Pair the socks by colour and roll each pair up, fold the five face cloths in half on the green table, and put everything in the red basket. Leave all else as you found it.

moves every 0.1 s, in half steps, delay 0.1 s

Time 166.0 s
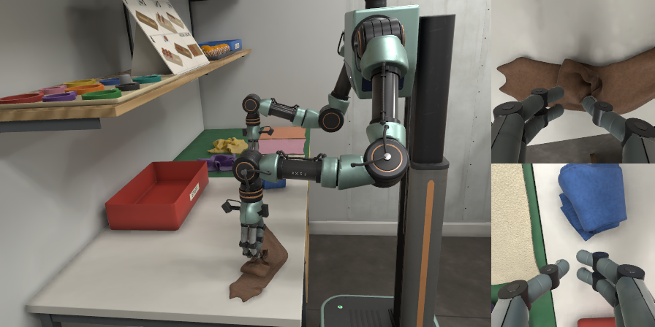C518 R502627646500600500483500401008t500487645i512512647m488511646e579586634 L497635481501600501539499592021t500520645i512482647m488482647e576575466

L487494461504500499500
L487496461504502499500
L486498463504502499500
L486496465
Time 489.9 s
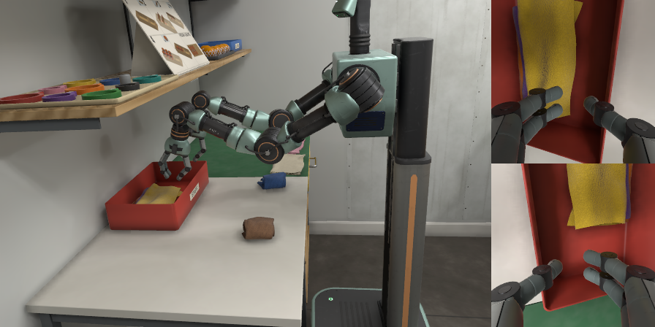C518 R436615633470595497406471516024t500479646i512520646m488520647e530585634 L428615583472595512594529485024t500521646i512480646m488480646e517586555

B473444499
B470439499
B469438500
B469435500
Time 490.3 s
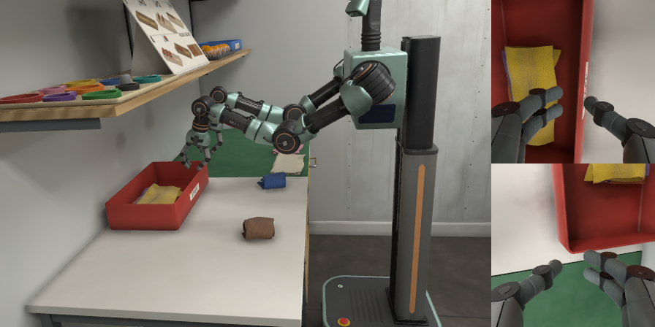C518 R454615658470595497406471516024t500479646i512520646m488520647e545585655 L446615608472595512594529485024t500521646i512480646m488480646e532586576

B469434500
B468434500
B468435500
B469438499
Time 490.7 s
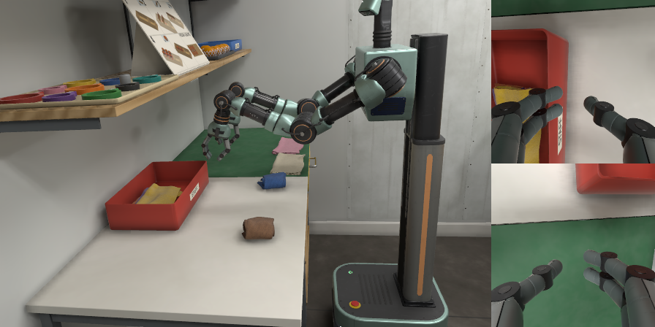C518 R471615684470595497406471516024t500479646i512520646m488520647e563585681 L463615633472595511594529485024t500521646i512480646m488480646e550585602

B470439499
B472443500
R502498498 B475447500
B477453500
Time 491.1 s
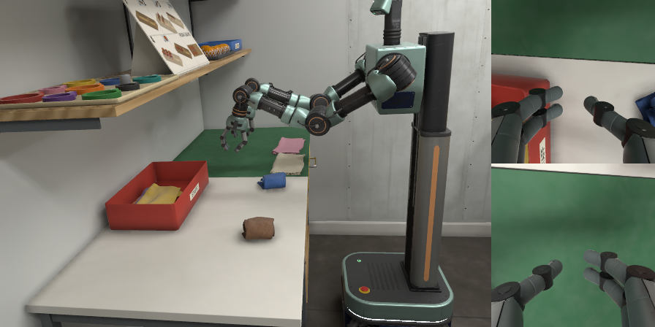C518 R488615707470595497406471516024t500479646i512520646m488520647e579585704 L480615656472595511594529484024t500521646i512480646m488480646e566585625

B480459500
B483465500
B486471500
B490479500
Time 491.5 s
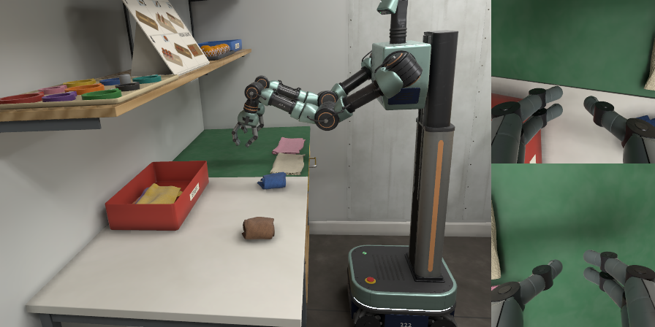C518 R499615722470595497406471516024t500479646i512520646m488520647e591585721 L490615672472595511594529484024t500521646i512480646m488480646e578585642

B493486499
hold
hold
hold
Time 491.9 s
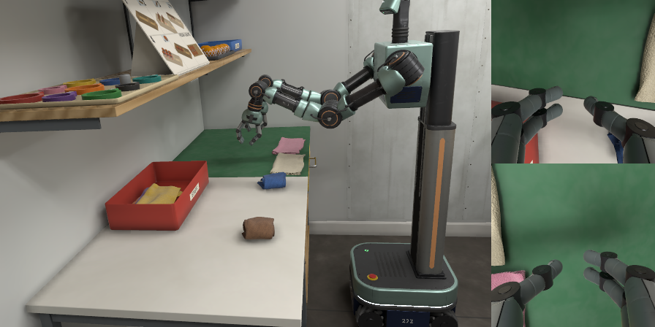C518 R502615727470595497406471516024t500479646i512520646m488520647e595585727 L494615677472595511594529484024t500521646i512480646m488480646e582585648

hold
hold
hold
R512502500500500498500 L512502500500500498500
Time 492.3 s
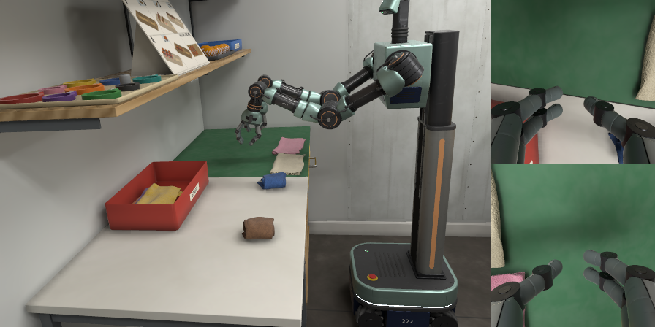C518 R502615726470595497406471516024t500479646i512520646m488520647e595585726 L493615676472595512594529484024t500521646i512480646m488480646e582585647

R521510496499500496500 L521510498499500496500
R540522493498502489500 L538522495498500489500
R556532494499502484500 L552532495497500485500
R562536493499502482500 L558538494495500483500
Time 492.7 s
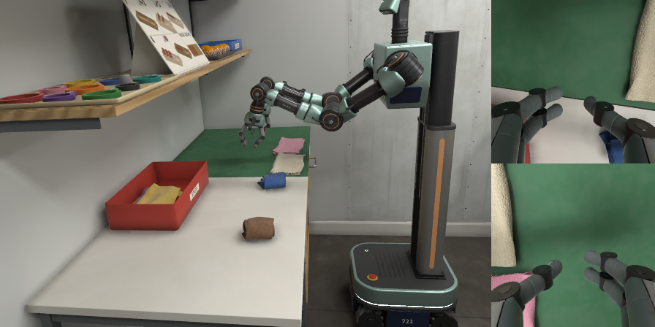C518 R508619726475597497404476517024t500479646i512520646m488520647e597588725 L499619675477597511596524484024t500521646i512480646m488480646e584588648

R562540493497502481500 L558540494495502481500
R562544493496502479500 L558542494496502479500
R558544492496502477500 L554542495496500477500
R556548492497502473500 L550548495495500473500
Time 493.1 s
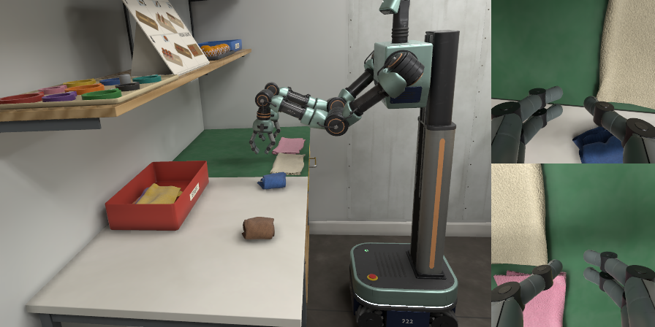C518 R521628724489599495402490519024t500479646i512520646m488520647e602594723 L511628674491599508598510483024t500521646i512480646m488480646e589593649

R550550493497504471500 L546550494493500472500
R540554495496504475500 L538554495494500477500
R527554497497502481500 L527556495495500481500
R517546497 L517546497
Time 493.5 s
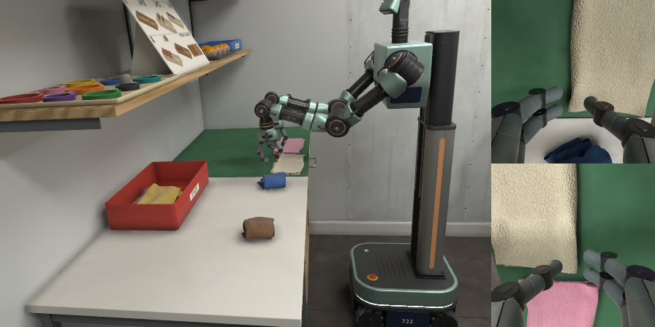C518 R530639723508599492403509521024t500479646i512520646m488520647e604597724 L520639673510599503598491483024t500521646i512480646m488480646e590595648

R509528497 L508526499
R506512499500500500500 L506512499
R504502499
hold
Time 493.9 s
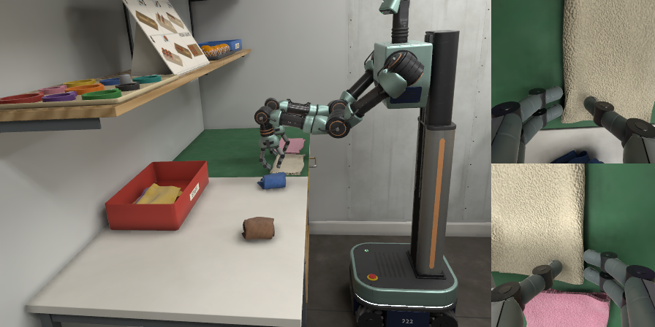C518 R532645722511599492403512521024t500479646i512520646m488520647e605598725 L522645673513599503598488483024t500521646i512480646m488480646e590595647

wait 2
R502498500 L502498500
R502504500 L502504500
R502512500 L502512500
R504516499 L504518499
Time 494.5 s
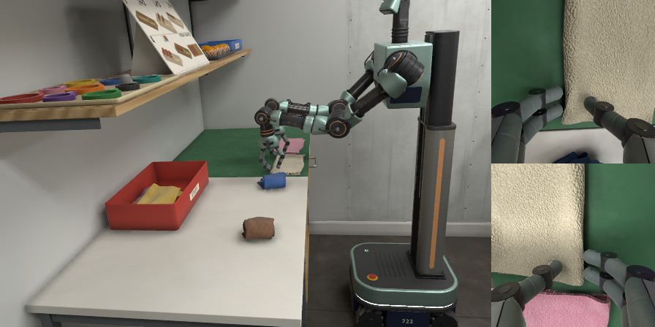C518 R532646722510599492403512521024t500479646i512520646m488520647e605598725 L521645673512599503598488483024t500521646i512480646m488480646e590595647

R504514499 L504516499
R502510498 L504510501
R502508498 L504508501
Lm500499501
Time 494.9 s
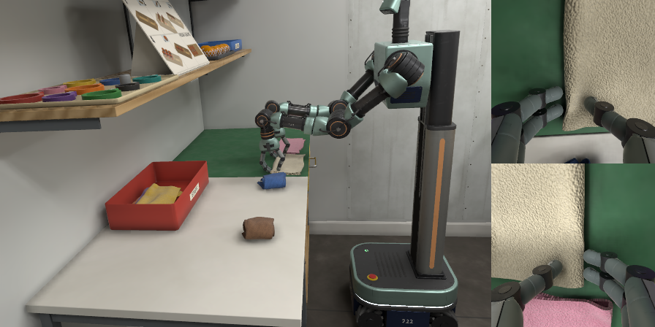C518 R532648722510599492403512521024t500479646i512520646m488519646e605598725 L521648673512599503598489483024t500521646i512480646m488481646e590596647

R502506500m500501501
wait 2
Rt500505500i500496500m500497501 Lt500495500i500505500m500504501
hold
R504506499t500506500m500496501 Lt500495500i500505500
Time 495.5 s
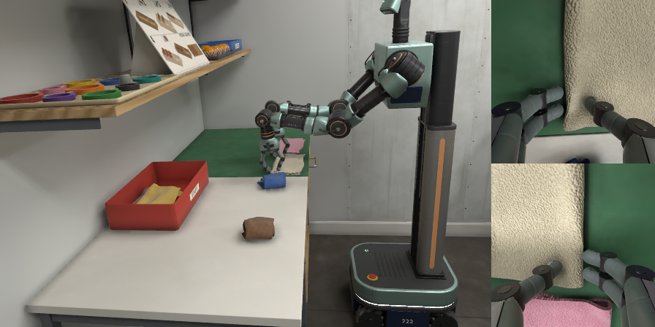C518 R532648722510599492403511521022t500479646i512519646m488519646e605598725 L521648673512599503598489483022t500521646i512482647m488481646e590595647

R504506499t500501499i500496500m500495500 L504506499t500494500i500505500m500505500
Ri500496500m500494500 Lt500494499i500505500m500506500
R504506499i500495500 Lt500493499i500505500
Ri500495500m500494500 Lt500498499i500505500m500506500
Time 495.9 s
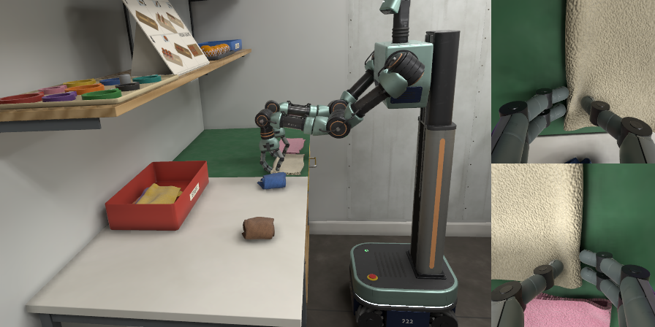C518 R532648722510599492403511521018t500480646i512515646m488516647e605598725 L521648673512599503598489483014t500517646i512487647m488485647e590595647

Ri500495500m500494500 L504506499500500498500i500505500m500506500
R504504499i500495500m500494500 Li500506500m500506500
Ri500495500m500494500 L504504499i500506499m500506499
Ri500495500m500494500 Li500507499m500506499
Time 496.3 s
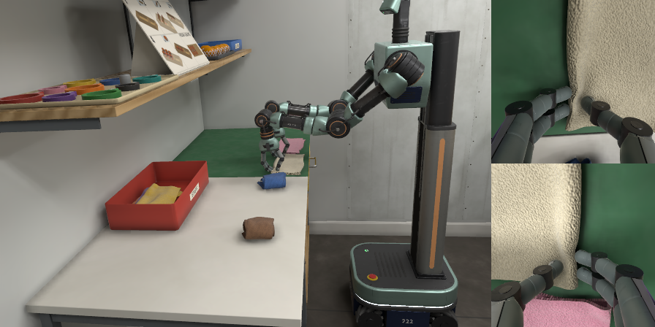C518 R532648722510599492403511521013t500480645i512510647m488511647e605598725 L521648673512599503598488483010t500518646i512491648m488490647e590595647

Rt500500501i500495500m500494499 Li500508499m500506500
Ri500495500m500494499 L504504499m500505500
R504504499i500494500m500494500 L504506499i500507499m500506500
Rm500494500 Li500504498m500503499
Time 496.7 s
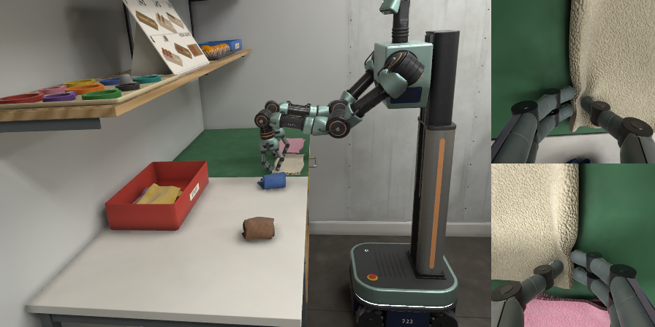C518 R532648722510599492403512521008t500480646i512505647m488505647e605598725 L521648673512599503598488483006t500518646i512495648m488494647e590595647

Rt500507498i500495498m500495498 L506506499t500487495i500511494m500509495
R504506499t500518493i500487493m500488493 Lt500478490i500518490m500516491
Rt500527488i500481489m500481489 Lt500472485i500523487m500520488
Rt500528486i500480488m500481488 Lt500475487m500519490
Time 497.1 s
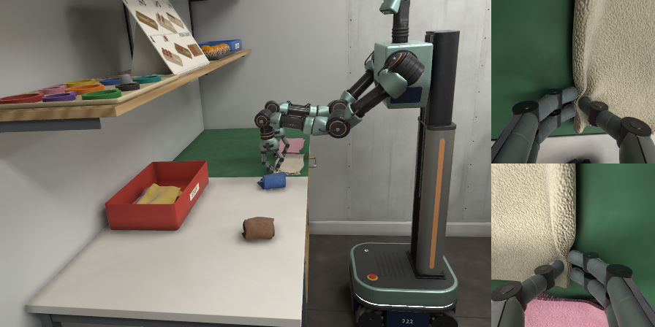C518 R532648722511599492403512521003t500482645i512502647m488502646e605598725 L521648673512599503598488483000t500514645i512497646m488497646e590595647

R502504500 L504506499i500521489
hold
R502506500t500526487m500482490 L504506499
L506508499
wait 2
R500500500 L504500499500500500500
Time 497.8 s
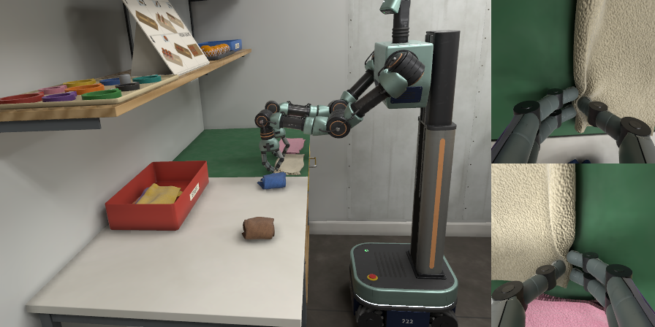C518 R532648722511599492403512521001t500483645i512501646m488501646e605598725 L521649673512599503598488483000t500514644i512498647m488497646e590595647

R498490502502500502500 L502492498
R492474501501500504500 L498476500502500502500
R489458502501500508500 L492460501501502506500
R483446503500498510500 L485446503502502511500
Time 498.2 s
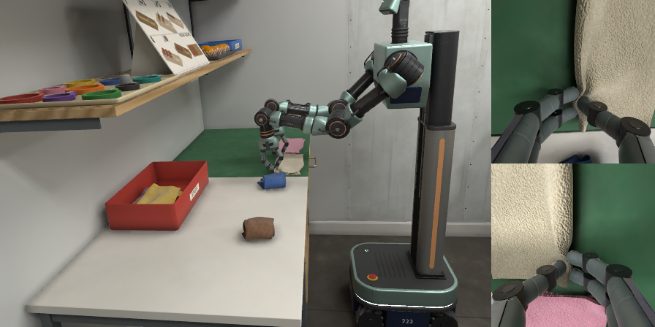C518 R531645722509599492403510521000t500484645i512501646m488502646e605598725 L520645673511599504598490483000t500513644i512498647m488498645e590596647

R479442504502498513500 L479440504504500513500
R471442505503500517500 L471442505503500517500
R464448506502500521500 L467446504505500519500
R460450507504498523500 L462450505504500521500
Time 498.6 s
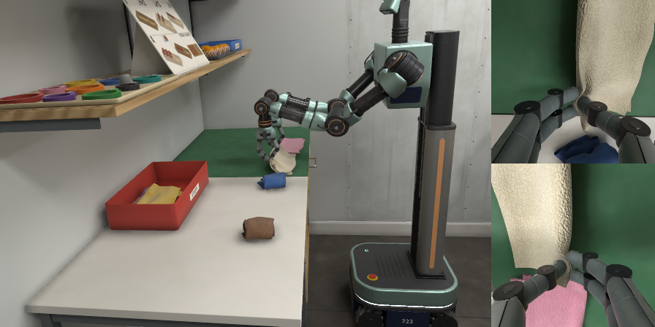C518 R526635723500600494402502520000t500484645i512501646m488502646e603596724 L516635674503600505598498482000t500513644i512498647m488498645e589594648

R460452507504498523500 L460452505504500523500
R460454507502500523500 L462454505504502523500
R458454507502500523500m500481489 L460454505506502523500i500520488
R458456509503498527500 L458456507508500526500
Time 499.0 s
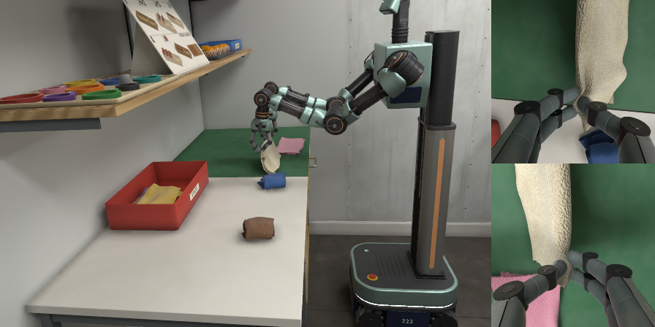C518 R515624725482598496403483519000t500485644i512501646m488502646e601593724 L506624675485598509597517481000t500513644i512498647m488498645e588592649

R456458508505498529500 L458458507507500528500
R456460508505498529500 L458460507507500530500
R454458508505498529500 L456460506505500529500
R454460508503498529500 L456460506505502527500
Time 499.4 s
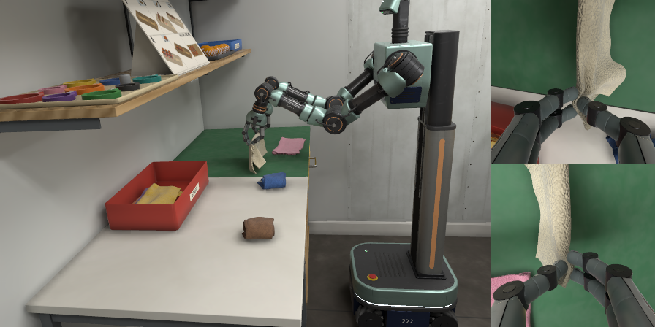C518 R505615727463593498408464517000t500485644i512501646m488502646e600592724 L496615677466593514592537483000t500513644i512498647m488498645e587591649

R454462508503498527500 L456460506507502528500
R454460508505498529500 L454458506507500528500
R456460506505498529500 L458460507507500528500
R456458506503498529500 L458458507507500530500
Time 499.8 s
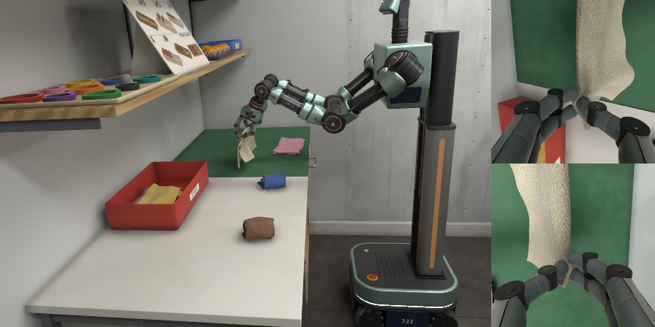C518 R494607728445583500417445514000t500486644i512501646m488502646e599591724 L485607679449584518583554485000t500512644i512498647m488498645e586590649

R456458508503498529500 L460458505505500527500
R456456508503500529500 L458456507505502527500
R456456508503500529500 L458456507507502528500
R456456508505498529500 L458458507507500530500
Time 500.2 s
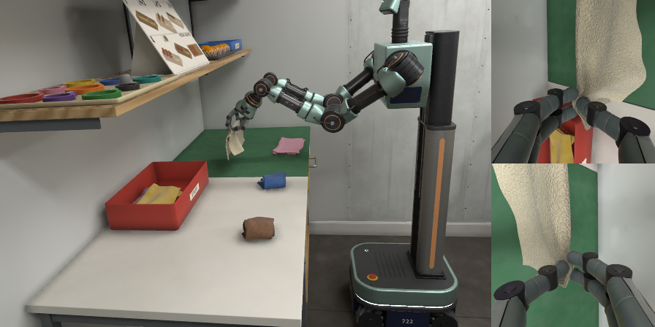C518 R484598730429571501430430512000t500486644i512501646m488502646e598590725 L476598681433571522570570487000t500512644i512498647m488498645e585589648

R458458507505498527500 L460458507507500528500
R464462506504498523500t500522489 L466462506506500523500
R473470505503498519500 L473468503505500519500
R483480503501498514500 L484480501502500513500
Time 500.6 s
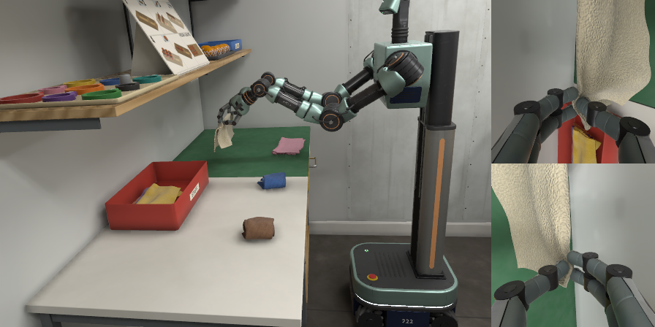C518 R476591732419558502442419509000t500487644i512501646m488502646e597588727 L468591682423558525558581490000t500512644i512498647m488498645e584588647

R491486503501500508500 L492488501501502508500
L498492500
R502496500500500502500
hold
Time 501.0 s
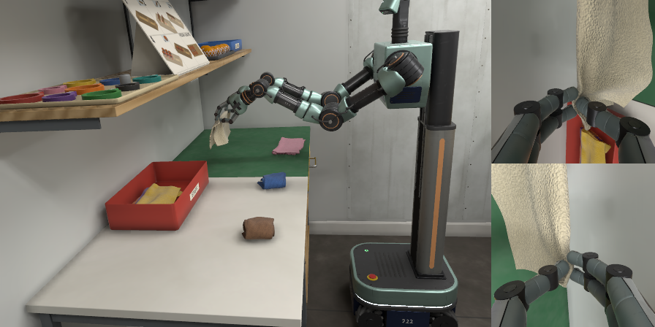C518 R472588732415553502447415509000t500487644i512501646m488502646e596587727 L465588682419553526552585490000t500512644i512498647m488498645e583587647

hold
hold
hold
hold
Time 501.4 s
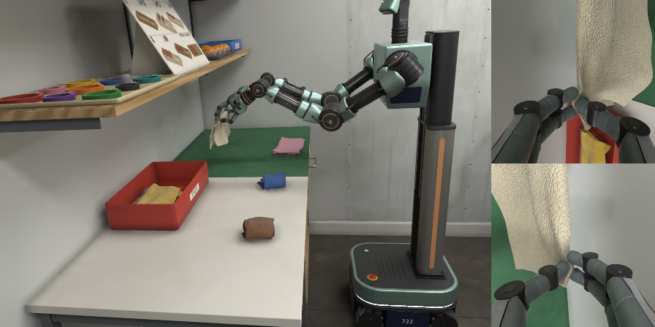C518 R473588732415553502448415509000t500487644i512501646m488502646e596587727 L465588682419553526552585490000t500512644i512498647m488498645e583588647

hold
hold
hold
hold
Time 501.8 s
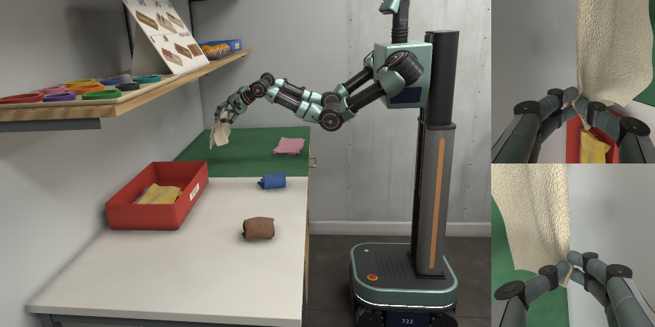C518 R473588732415553502448415509000t500487644i512501646m488502646e596587727 L465588682419553526552585490000t500512644i512498647m488498645e583588647

L502496500
hold
hold
hold
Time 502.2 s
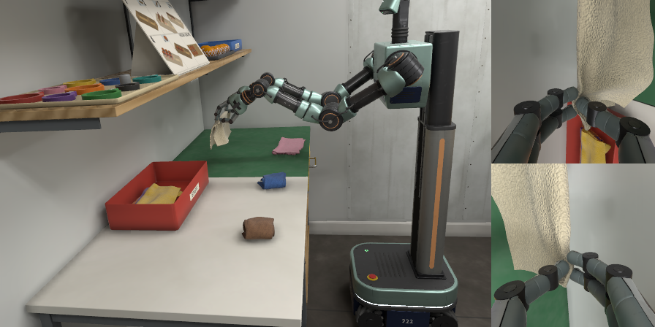C518 R473588732415553502448415509000t500487644i512501646m488502646e596587727 L465588682419553526552585490000t500512644i512498647m488498645e583587647

hold
hold
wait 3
B500501500
B502504500
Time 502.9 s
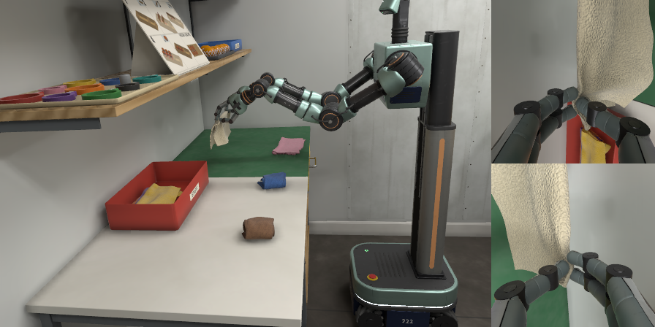C518 R473588732415553502448415509000t500487644i512501646m488502646e596587727 L465588682419553526552585490000t500512644i512498647m488498645e583587647

R502496498 B506511500
B510519500
B513526501
B516533501
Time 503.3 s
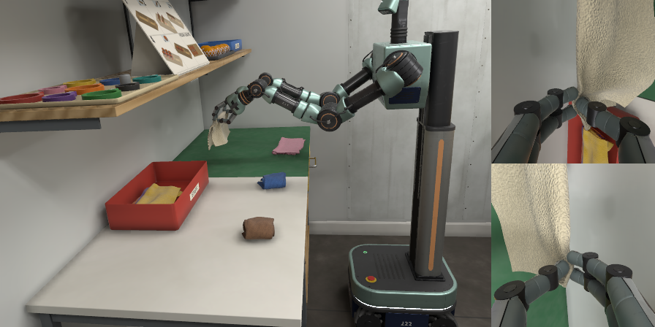C518 R469588728415553502448415509000t500487644i512501646m488502646e593587724 L461588678419553526552585490000t500512644i512498647m488498645e580587643

B520540501
B522545501
B525550501
B528555501
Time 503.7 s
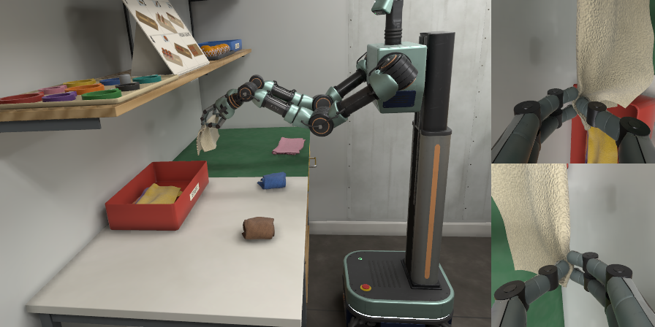C518 R458588711415553502448415509000t500487644i512501646m488502646e583587709 L450588661419553526552585490000t500512644i512498647m488498645e570587628

B529558501
B531563501
B531564501
B532565502
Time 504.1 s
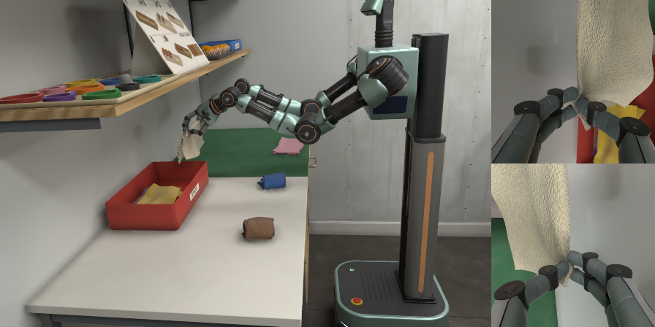C518 R441588687415553501448415508000t500487644i512501646m488502646e567587687 L433588638419553526553585491000t500512644i512498647m488498645e554587606

B533566502
B532564501
B532564501
B530560501
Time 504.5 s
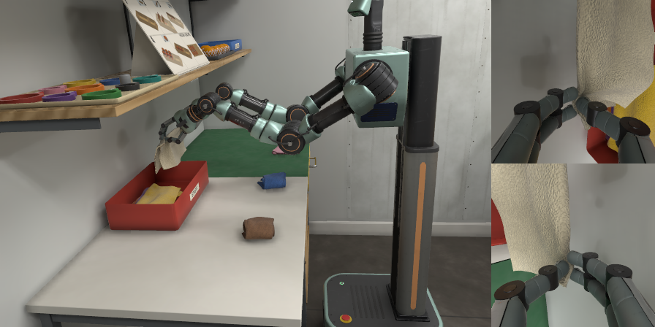C518 R423588661415553501447415508000t500487644i512501646m488502646e549587661 L415588611419553526553585491000t500512644i512498647m488498645e536587580

B529558502
B527554501
B525550501
B521543501
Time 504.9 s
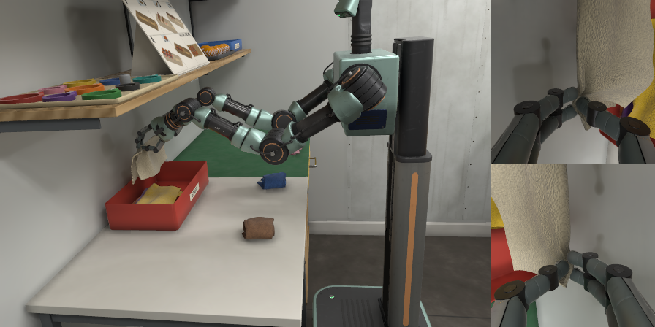C518 R407588638415553501448415508000t500487644i512501646m488502646e533587638 L400588588419553525553585491000t500512644i512498647m488498645e521587557

B518537501
B516532501
B513525501
B508516500
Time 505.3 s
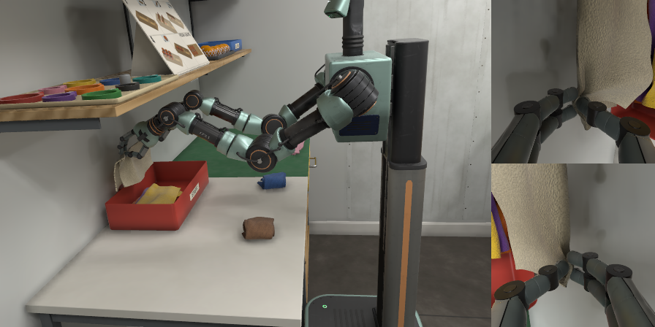C518 R397588624415553501447415508000t500487644i512501646m488502646e522587623 L390588574419553525553585491000t500512644i512498647m488498645e510587542

B505509500
hold
hold
hold
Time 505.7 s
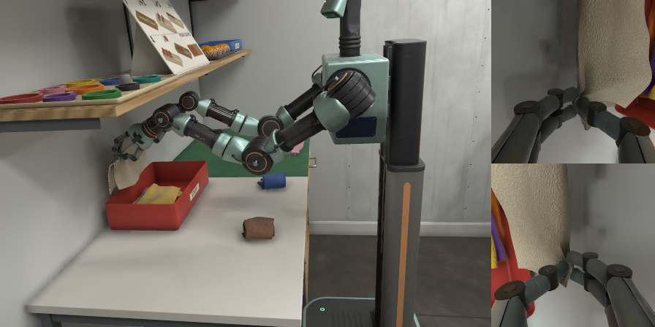C518 R395588621415553501448415508000t500487644i512501646m488502646e519587618 L388588571419553525553585491000t500512644i512498647m488498645e507587538

hold
hold
hold
hold
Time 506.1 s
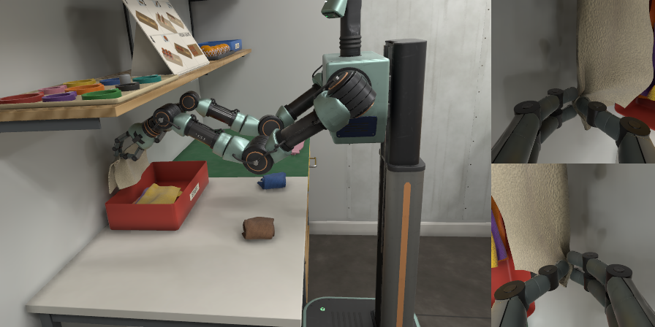C518 R395588621415553501447415508000t500487644i512501646m488502646e519587619 L388588571419553525553585491000t500512644i512498647m488498645e507587538

hold
hold
hold
hold
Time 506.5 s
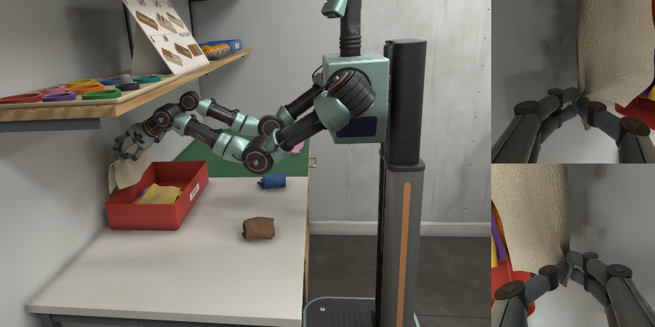C518 R395588621415553501448415508000t500487644i512501646m488502646e519587618 L388588571419553525553585491000t500512644i512498647m488498645e507587538

hold
hold
hold
hold
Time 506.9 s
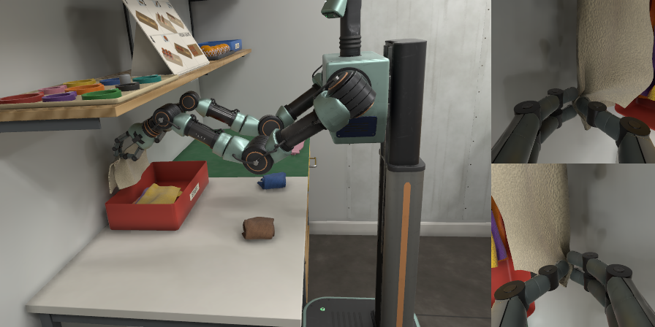C518 R395588621415553501447415508000t500487644i512501646m488502646e519587618 L388588571419553525553585491000t500512644i512498647m488498645e507587538

hold
hold
hold
R506500499500500498500 L506500499500500498500
R512502500499500496500 L512502500499500496500
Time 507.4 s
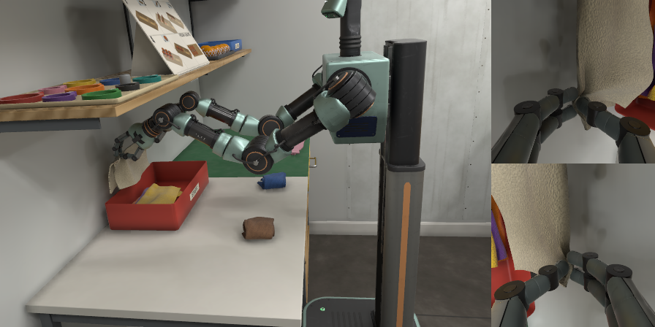C518 R395588621415553501447415508000t500487644i512501646m488502646e519587618 L388588571419553525553585491000t500512644i512498647m488498645e507587538

R520506500499500492500 L520506500497500491500
R528510501498500487500 L526510501498500489500
R535516500499502484500 L533516500499498486500
R539520499497502481500 L536520500497498481500
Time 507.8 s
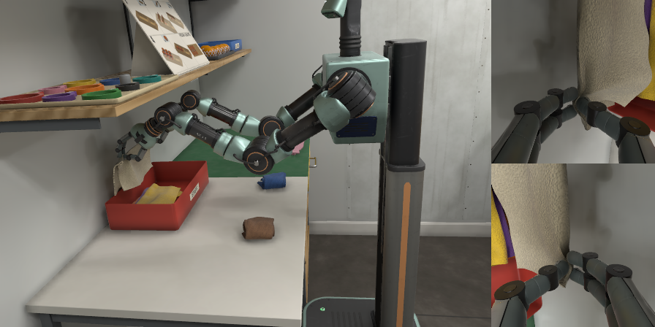C518 R399590621418558500443419508000t500487644i512501646m488502646e519588618 L391590571422558524557581490000t500512644i512498647m488498645e508588538

R539522499497502481500 L536518500495498481500
R539520499498500479500 L537520498495498481500
R539522499498500479500 L537520498496500479500
R539522497498502479500 L537522498496500477500
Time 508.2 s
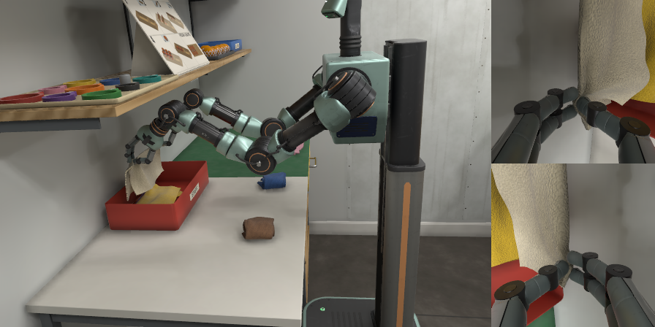C518 R406595621427568500432428510000t500487644i512501646m488502646e521590617 L399595571430568521568573489000t500512644i512498647m488498645e510589540

R538524495498502477500 L537522496498500479500
R536522494498500477500 L538524495498500479500
R536522494496500477500 L538524495496500477500
R536524494496500479500 L536522494496500477500
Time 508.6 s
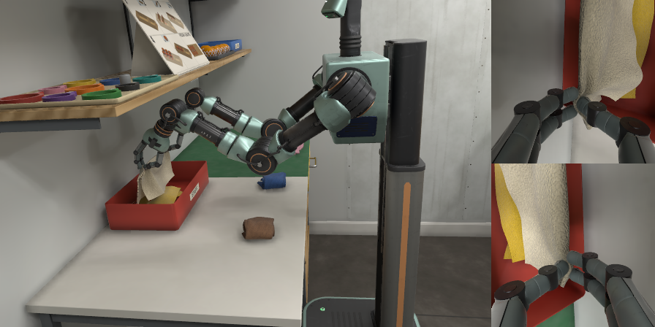C518 R414600620439579499421439512000t500487644i512501646m488502646e521590617 L407600570442579520578561488000t500512644i512498647m488498645e510589541

R533524496496500477500 L533524496496500477500
R531526495498500477500 L529526495496500477500
R523528496498500479500 L521530496498500479500
R513534496497500483500 L511532496499500486500
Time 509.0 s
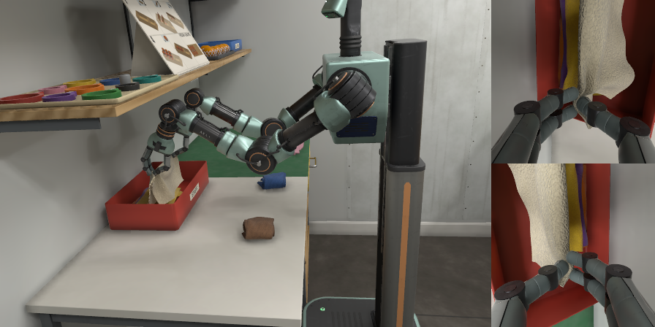C518 R421606619452588497413453514000t500487644i512500646m488502646e521590617 L414606569456588517587546486000t500512644i512498647m488498645e509589541

R500534500499500496500 L500534498498500498500
R489534502501500508500 L489534502501500508500
R479528504502500513500 L479530504502500513500
R470524507503500515500 L471524505501500514500
